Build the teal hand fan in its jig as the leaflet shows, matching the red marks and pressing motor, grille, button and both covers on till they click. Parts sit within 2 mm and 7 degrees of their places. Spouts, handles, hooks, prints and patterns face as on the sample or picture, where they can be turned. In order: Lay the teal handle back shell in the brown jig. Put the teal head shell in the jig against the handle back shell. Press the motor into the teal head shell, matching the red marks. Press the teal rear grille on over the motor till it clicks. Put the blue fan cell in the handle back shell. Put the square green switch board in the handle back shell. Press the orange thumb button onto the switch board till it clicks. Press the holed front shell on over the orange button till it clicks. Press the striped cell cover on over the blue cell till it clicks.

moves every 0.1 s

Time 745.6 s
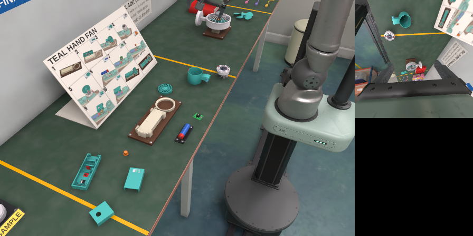C544 R530614512498582557405480526110e619553462

hold
B505500500
B517500500
B533500500
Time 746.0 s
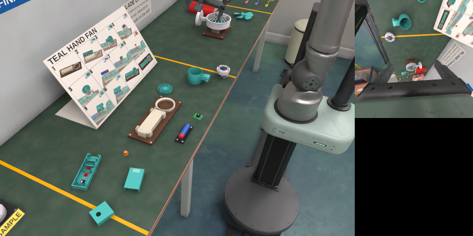C544 R529614510498582557405480526110e617553459

B546500500
B551500501
B549500501
B540500500
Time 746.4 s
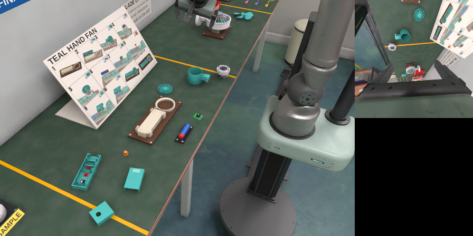C544 R518614488498582557405480525110e608553440

B525500500
B509500500
hold
hold
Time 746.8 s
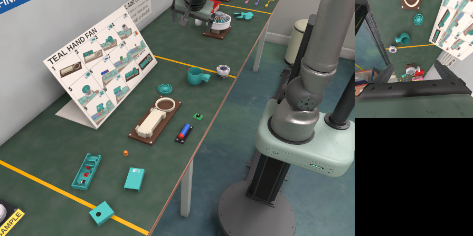C544 R516614485498582557405480525110e605553434

hold
hold
R498500498499500500460
R490502489496499501500
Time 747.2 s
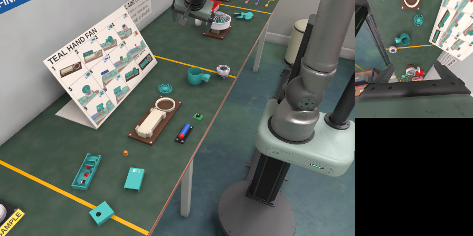C544 R516614485498582557405480526108e605553434

R479504478492498501500
R469506469489498501500
R463509462487498502500
R460510459485497502500
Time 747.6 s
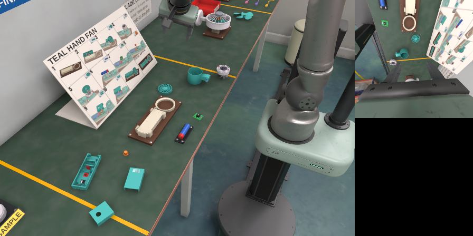C544 R501617469494591541405482526070e596554435

R460510458485497502500
R460511459485497502500
R461511459485497502500
R461512460485497501500
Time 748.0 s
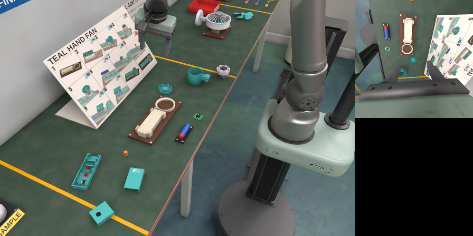C544 R484622451490598519404486525070e581557436

R460513460485497501500
R460514460484497501500
R461514460485497501500e464516506
R462516460485498501500e464519506
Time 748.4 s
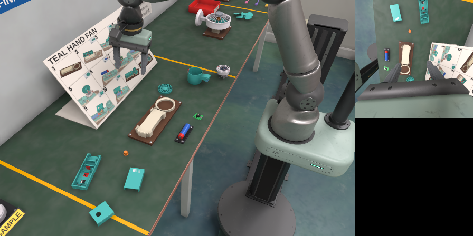C544 R466628433490599496403491524070e565563437

R462517461485498501500
R462518461485497501500
R462520462486497501500
R463523463486498501500
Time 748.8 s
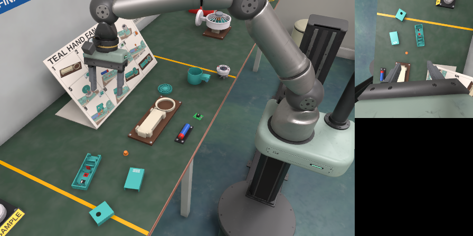C544 R450636416490596474402495521070e548574438

R465525463486498500500
R467529466487498500500
R469534469488498500500
R475541476491498500500
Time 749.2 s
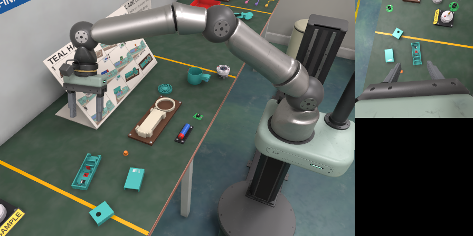C544 R436650402492589456402500519070e532591438

R482543483494499501500
R491527490496500501500
R498509497
hold
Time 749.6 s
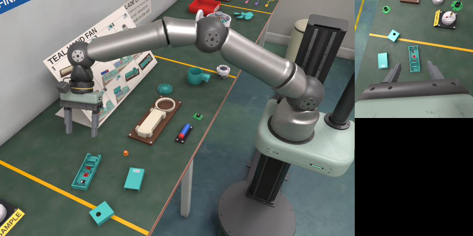C544 R432660398491587452402500518070e526599437

hold
hold
R500504500e499505501
R500512500e499513501
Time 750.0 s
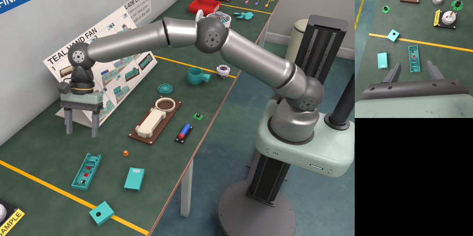C544 R432661398491587452402500518070e527599438

R500521501e499520500
R500525501e499523500
R500527500e499523500
R500524500e499522500
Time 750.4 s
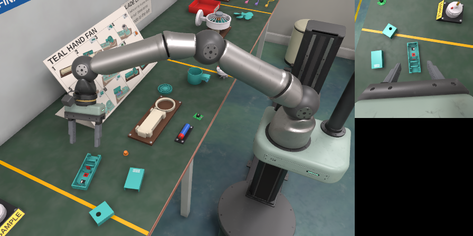C544 R432671398491587452402500518070e526609438

R500521500e500521500
R500518500e500521500
R500514500e501520499
R500506500e500511499
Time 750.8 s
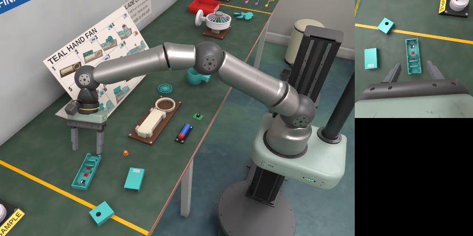C544 R432680398491587452402500518070e527618438

hold
R500500500
hold
hold
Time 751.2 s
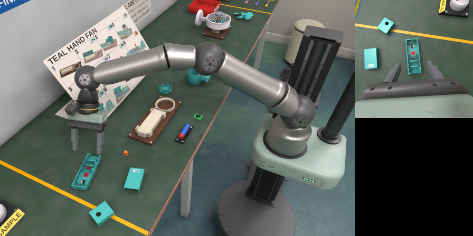C544 R432679398491587452402500518070e527619438

R500504494
R499509488500499500500
R498513486
R498514489
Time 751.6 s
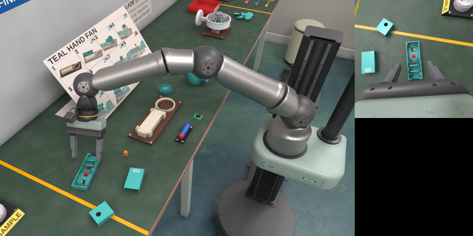C544 R432684394492587452401500517070e525620436

R499511493501500500500
R499509495
R500505497
R500502499
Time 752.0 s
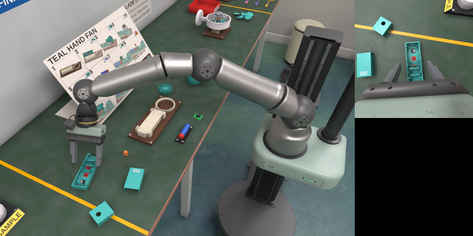C544 R431687392492588453401500517070e524622434

hold
hold
R499508495
R499515491
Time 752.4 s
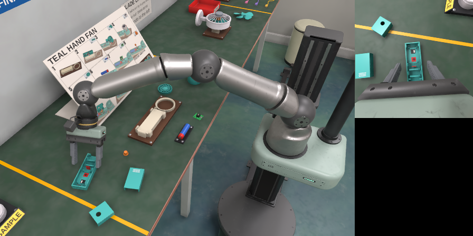C544 R431689390492588453401500517070e524623434

R499516491
R499513494499500500500
R499508496
R499503498500500500460
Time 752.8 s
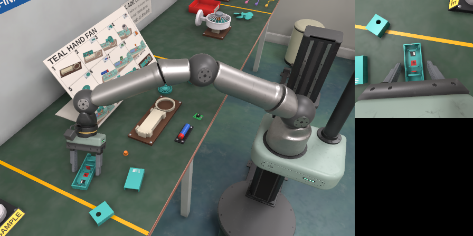C544 R431694388492587452401500517070e523625433

R500501499500500500460
R500501500500500500460
R500501500500500500490
R500501500500500500490
R500501500500500500490
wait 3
R505491505
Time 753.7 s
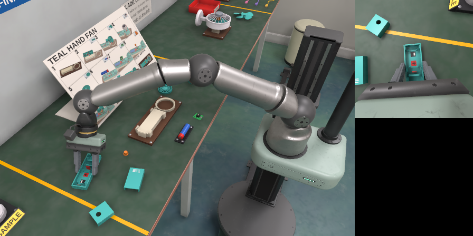C544 R431694388492587452401500517046e523625433

R511481512500501500500
R520476523500503500500
R528480531500505500500
R533483536500506500500
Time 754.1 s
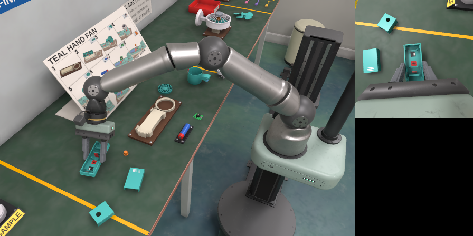C544 R439685397489587452402500522046e532611439

R534486538500505500500
R534489538500505499500
R535490538500505499500
R534492538500505500500
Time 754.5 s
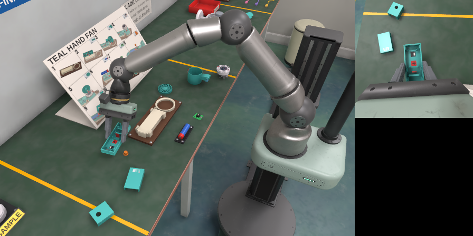C544 R454680414485587453405500530046e547596447

R535494539500505499500
R535496539500506499500
R535498538500506500500
R532501536500505500500
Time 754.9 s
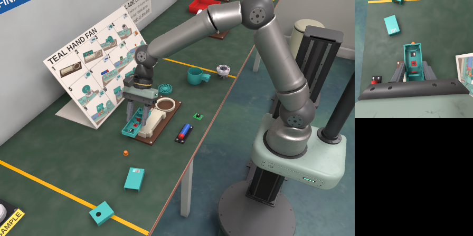C544 R468678429482587454407500537046e562587452

R528505532500504499500
R519510522500503499500
R510513512
R504510504
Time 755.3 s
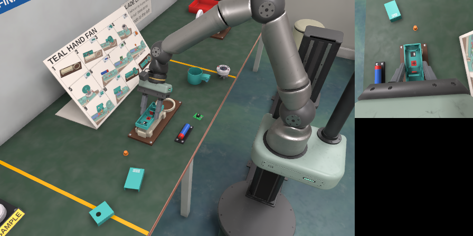C544 R479682441479587455410500543046e567584454

R501506501
hold
hold
R500500500
hold
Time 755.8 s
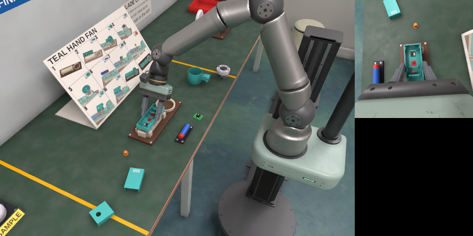C544 R479684441479587456410500543046e567585454

hold
R500501500
R499503501501501500500
R499505501
R500505500
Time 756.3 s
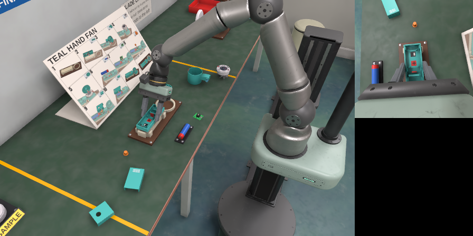C544 R479685441479588456410500543046e566585454

R500505500
R500505500
R500504500
hold
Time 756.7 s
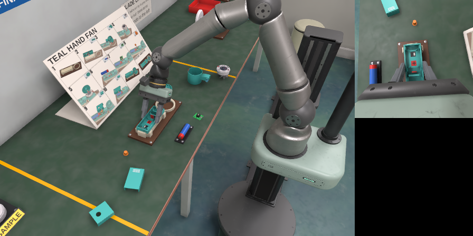C544 R479687441479588456410500543046e566585455

hold
hold
R500500500500500500513
hold
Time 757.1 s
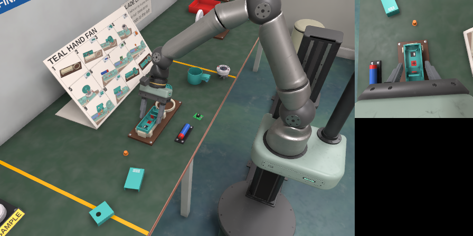C544 R479687441479587456410500543059e566585455

hold
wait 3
R501488502
R504478506500502500500
R514479519501507500500
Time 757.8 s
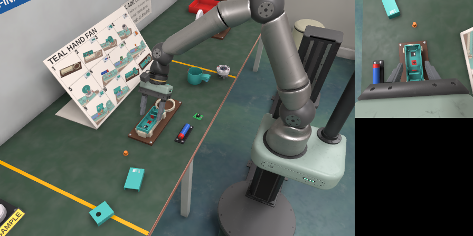C544 R480682443478587457410500545059e568584454

R523486533501512500528
R527491540501515499500
R528494542500516499500
R528495542500516499500
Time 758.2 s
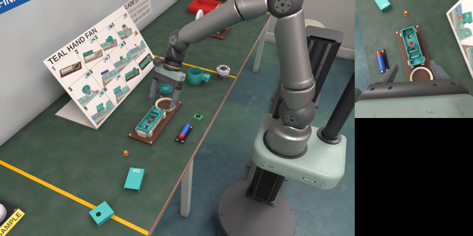C544 R491677459470588463422500563087e580579452

R529495542501516499500
R528496542501516499500
R528497542501516499500
R528498543501516499500
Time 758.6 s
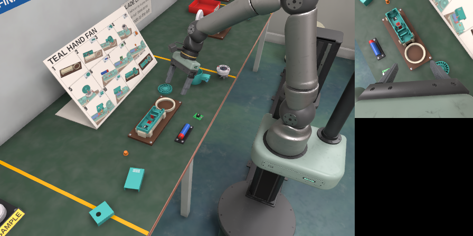C544 R502675475464589471437500578087e589576450

R529498543501517499500
R529498543501517498500
R528499543501516498500
R528501544501516499500
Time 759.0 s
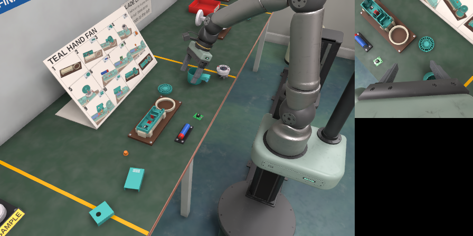C544 R516675497459590483462500593087e593575450

R528501543500516499500
R523502536500515499500
R517505529501512499500
R509507518501507499500e500502509
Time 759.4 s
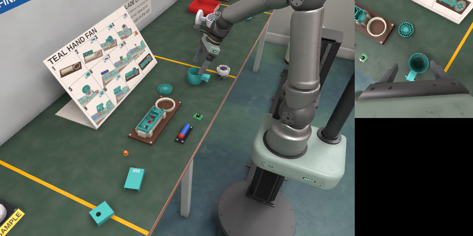C544 R527676513457590493483500599087e594576452

R502508509500503499500
R499505503
R499502500
hold
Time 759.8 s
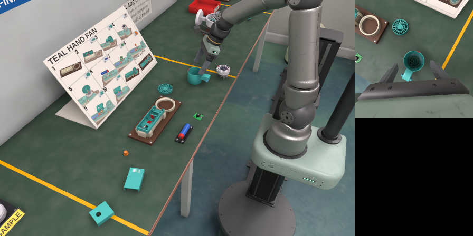C544 R527678515458591494486500599087e593576455

hold
hold
R496508499
R492515499
R491518499
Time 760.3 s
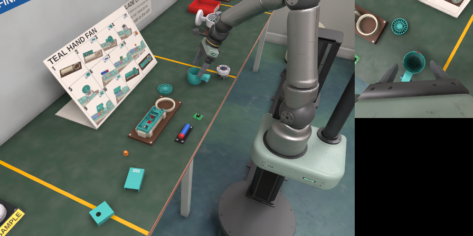C544 R526680515458591494486500599087e592577457

R493516499
R494514499
R495511499
R497506499
